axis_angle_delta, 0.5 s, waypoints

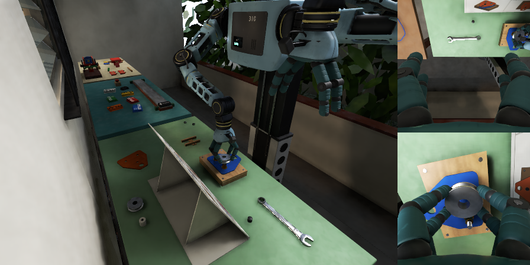R 285 124 88, 3 14 -99, 99 -17 0, 34, tips 19 -25 130, 19 26 131, -19 27 131, -19 -26 131. L 302 421 451, 0 0 -100, 0 -100 0, 112, tips 19 66 131, 19 -66 131, -19 -66 131, -19 66 131. Base. Camera 705 696 620, -40 -76 -50, -88 48 -2

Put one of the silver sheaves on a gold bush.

right position: 0.0 0.0 -1.4; rotation: 0.41 -0.73 0.54 0.1; gripper: 2.0; thumb: -0.1 0.8 -0.2; index: 0.0 -1.4 -0.4; middle: 0.0 -1.6 -0.4; ring: 0.0 1.5 -0.4
left position: 0.0 0.0 0.0; rotation: 1.00 -0.02 0.00 0.1
base: 0.0 0.0 0.0
